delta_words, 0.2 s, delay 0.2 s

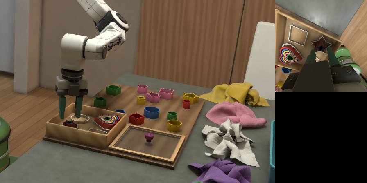R -160 565 1382, 0 100 0, -94 0 -33, 41. Base. Camera 643, 3 32 95, 99 -11 0

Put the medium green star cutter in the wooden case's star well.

R right 24 up 11 away 83 cw 5 open 12 B500500500
